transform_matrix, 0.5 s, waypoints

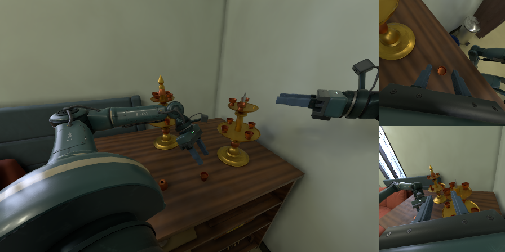R 562 167 341, -13 99 -8, 99 13 0, 44. L 382 322 111, 21 -53 -82, -93 -37 0, 49. Base. Head 49 27. Camera 90 69 445, 59 67 -46, 75 -66 0
right matrix: -0.008 0.992 -0.126 0.562 0.076 0.127 0.989 0.167 0.997 -0.002 -0.076 0.341; gripper: 0.044
left matrix: 0.306 -0.928 0.213 0.382 -0.761 -0.373 -0.531 0.322 0.572 0.001 -0.820 0.111; gripper: 0.049
base: 0.000 0.000 0.000
head: 0.849 0.479

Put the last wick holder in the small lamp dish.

right matrix: -0.008 0.992 -0.126 0.562 0.076 0.127 0.989 0.167 0.997 -0.001 -0.076 0.341
left matrix: 0.284 -0.941 0.183 0.375 -0.785 -0.338 -0.518 0.314 0.550 0.003 -0.835 0.066
